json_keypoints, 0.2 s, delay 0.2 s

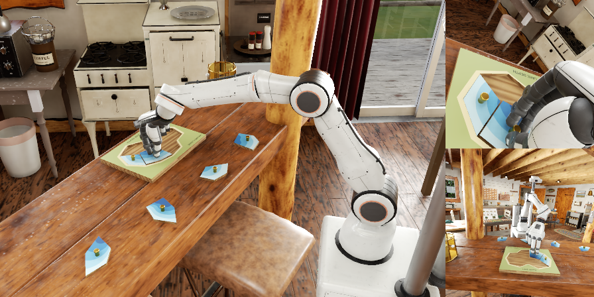R 780 -153 44, 0 -3 -100, 73 -68 2, 4, tips 22 53 176, 33 79 177, 9 78 178, -14 61 79, -31 60 72. Base. Camera 248 1023 895, 20 -81 -55, -97 -23 0
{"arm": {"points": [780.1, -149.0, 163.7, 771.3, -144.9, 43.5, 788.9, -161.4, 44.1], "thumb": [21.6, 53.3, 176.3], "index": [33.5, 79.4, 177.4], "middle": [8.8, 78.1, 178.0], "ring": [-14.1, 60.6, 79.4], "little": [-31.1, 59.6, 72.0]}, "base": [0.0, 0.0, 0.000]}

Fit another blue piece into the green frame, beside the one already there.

{"arm": {"points": [779.1, -145.1, 159.4, 771.9, -142.4, 39.3, 786.5, -156.1, 39.8], "thumb": [21.5, 62.4, 173.3], "index": [32.7, 76.3, 176.4], "middle": [8.6, 73.8, 176.0], "ring": [-14.2, 60.4, 79.7], "little": [-30.4, 59.3, 72.4]}, "base": [-0.1, 0.0, 0.000]}
